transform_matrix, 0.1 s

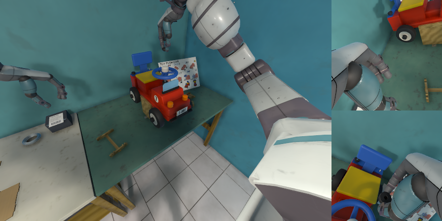R 756 -458 1276, 1 2 -100, 99 -15 1, 12, tips 22 36 153, 23 81 155, 9 56 78. L 824 114 1124, -4 -2 -100, -64 77 1, 45, tips 21 -25 153, 34 -90 155, 9 -90 155. Base. Head -36 41. Camera 198 -50 1415, 60 -45 -66, -59 -80 0
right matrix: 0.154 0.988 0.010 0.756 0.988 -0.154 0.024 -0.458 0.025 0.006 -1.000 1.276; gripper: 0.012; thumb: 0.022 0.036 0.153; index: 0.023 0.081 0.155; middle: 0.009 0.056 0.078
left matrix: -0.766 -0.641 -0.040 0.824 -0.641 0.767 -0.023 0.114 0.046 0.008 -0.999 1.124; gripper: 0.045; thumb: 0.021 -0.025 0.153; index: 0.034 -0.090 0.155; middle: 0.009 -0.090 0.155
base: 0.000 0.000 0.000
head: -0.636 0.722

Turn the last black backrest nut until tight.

right matrix: 0.154 0.988 0.010 0.757 0.988 -0.154 0.024 -0.458 0.026 0.006 -1.000 1.275; gripper: 0.000; thumb: 0.024 0.048 0.150; index: 0.025 0.070 0.152
left matrix: -0.766 -0.641 -0.041 0.824 -0.641 0.767 -0.023 0.114 0.046 0.008 -0.999 1.124; index: 0.034 -0.091 0.155
base: 0.023 -0.035 0.000
